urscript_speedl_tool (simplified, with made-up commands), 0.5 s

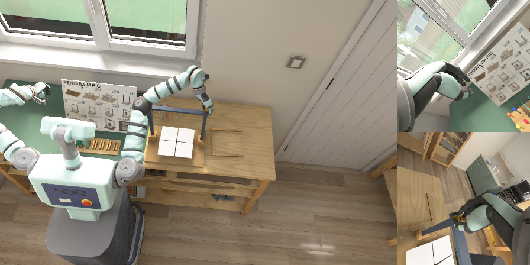R 120 1139 858, 0 100 0, 60 0 -80, 17, tips 13 24 105, 20 52 105, 5 54 105. L -629 1065 846, 1 98 17, -7 17 -98, 15, tips 12 -25 104, 20 -53 105, 5 -53 105. Base. Camera 1486, 6 84 54, 100 -7 0

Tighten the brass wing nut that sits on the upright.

right: speedl(in_tool([0.001, 0.000, -0.038, 0.01, 0.01, -0.68]), a=5)
right: rq_move(199)
right: set_thumb([-0.002, 0.001, 0.000])
right: set_index([0.000, 0.000, 0.000])
right: set_middle([0.000, 0.000, 0.000])
left: speedl(in_tool([0.000, 0.000, 0.000, 0.00, 0.00, 0.00]), a=5)
left: rq_move(206)
left: set_thumb([0.000, 0.000, 0.000])
left: set_index([0.000, 0.000, 0.000])
left: set_middle([0.000, 0.000, 0.000])
set_base([0.000, 0.000, 0.000])
